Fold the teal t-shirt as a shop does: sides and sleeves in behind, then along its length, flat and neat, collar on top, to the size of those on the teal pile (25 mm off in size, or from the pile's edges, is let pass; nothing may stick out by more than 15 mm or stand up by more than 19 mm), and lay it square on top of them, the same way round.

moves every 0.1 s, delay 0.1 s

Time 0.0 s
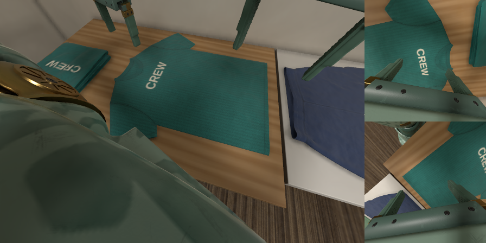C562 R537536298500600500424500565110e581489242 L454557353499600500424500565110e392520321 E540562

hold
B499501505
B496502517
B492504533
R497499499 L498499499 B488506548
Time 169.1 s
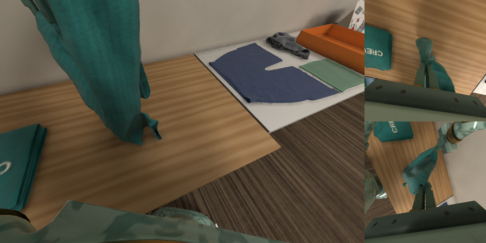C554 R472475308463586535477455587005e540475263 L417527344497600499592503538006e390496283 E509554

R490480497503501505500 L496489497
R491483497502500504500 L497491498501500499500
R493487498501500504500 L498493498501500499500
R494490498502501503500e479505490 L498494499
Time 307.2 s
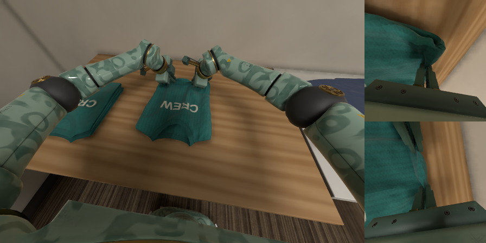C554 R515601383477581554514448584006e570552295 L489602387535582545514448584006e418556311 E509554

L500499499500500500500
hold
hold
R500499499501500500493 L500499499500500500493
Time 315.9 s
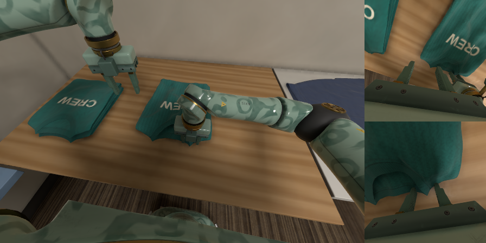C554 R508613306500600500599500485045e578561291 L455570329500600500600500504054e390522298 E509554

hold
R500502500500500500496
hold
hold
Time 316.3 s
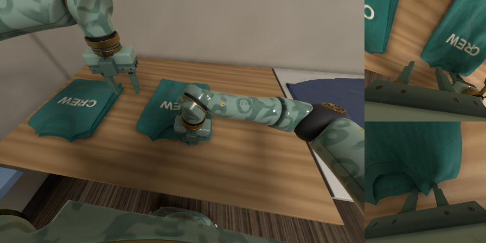C554 R508613306501600500599499485038e578561291 L455570329500600500600500504054e390522298 E509554

R500503499
R500503499500500501494
hold
hold
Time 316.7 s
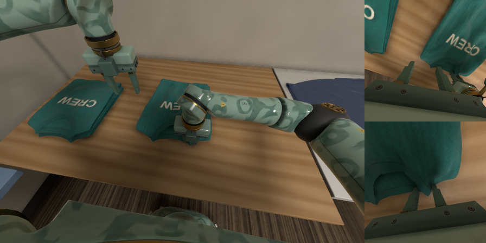C554 R508613306500600500599500485032e578561291 L455570329500600500600500504054e390522298 E509554

hold
R500502500499500500493
hold
hold
R501503499
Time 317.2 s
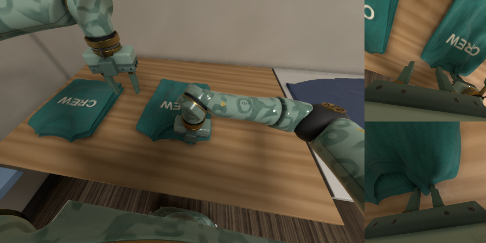C554 R508613306500600500599500485025e578561291 L455570329500600500600500504054e390522298 E509554

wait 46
R500502500500500500493
hold
R500503499
hold
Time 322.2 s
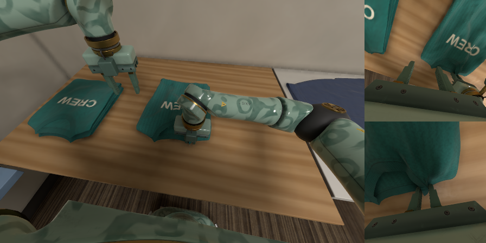C554 R508613306500600500599500485019e578561291 L455570329500600500600500504054e390522298 E509554

hold
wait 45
R501502499500500500492
hold
R500503499499500500497
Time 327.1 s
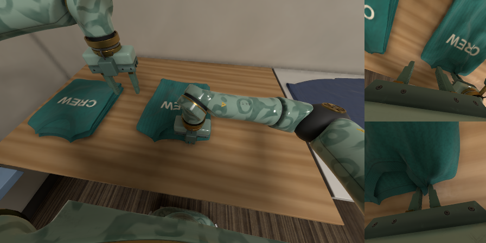C554 R508613306500600501599500485011e578561291 L455570329500600500600500504054e390522298 E509554

hold
R500503499500500500497
hold
hold
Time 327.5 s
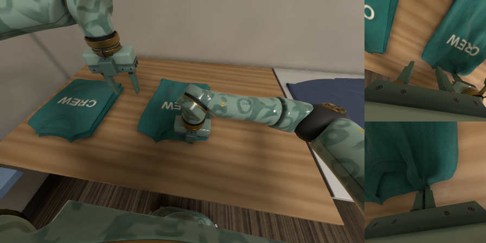C554 R508613306500600500599500485003e578561291 L455570329500600500600500504054e390522298 E509554

hold
hold
hold
hold
hold
hold
hold
hold
hold
R500502499
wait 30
R500499500499500500500
R501495500
R501490500
R501485500500499500500
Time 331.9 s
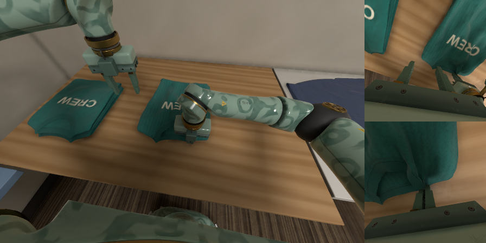C554 R508612306500600500599500485003e578560291 L455570329500600500600500504054e390522297 E509554

R501482500
R501480501500498500500
R502477502
R502474503500498499500
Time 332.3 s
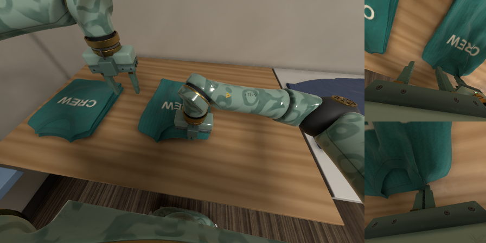C554 R509605307500600500599500487003e579555292 L455570329500600500600500504054e390522297 E509554

R503471504501496499500
R504469506502494499500
R506466508504492498500
R507464509505490497500
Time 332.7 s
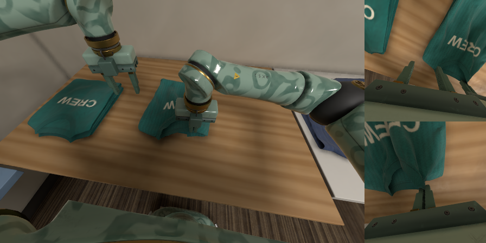C554 R510593309501600502600499492003e579546294 L455570329500600500600500504054e390522297 E509554

R508463510506489497500
R509463512506490497500
R511463514506490497500
R511464514506489497500e507474495
